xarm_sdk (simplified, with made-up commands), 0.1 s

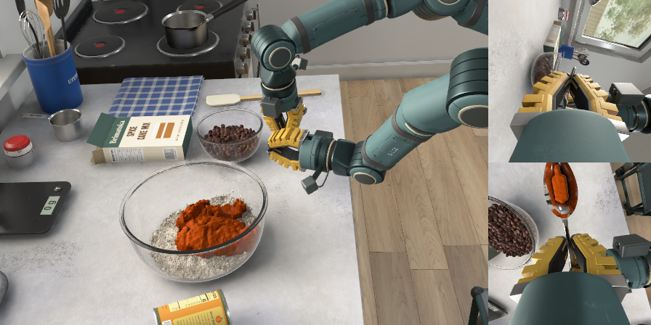R 693 -115 111, -6 -17 -98, -93 36 0, 4. L 711 -59 99, 94 -35 0, 2 5 100, 0. Camera 635 1008 813, 11 -81 -57, -99 -7 -8
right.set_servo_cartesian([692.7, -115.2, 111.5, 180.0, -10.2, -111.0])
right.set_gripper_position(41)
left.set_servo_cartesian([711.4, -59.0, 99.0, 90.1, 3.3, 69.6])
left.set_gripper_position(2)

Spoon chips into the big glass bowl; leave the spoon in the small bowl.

right.set_servo_cartesian([692.6, -115.2, 112.5, 179.9, -10.2, -110.9])
right.set_gripper_position(236)
left.set_servo_cartesian([711.4, -58.8, 98.5, 90.2, 3.1, 69.7])
left.set_gripper_position(0)
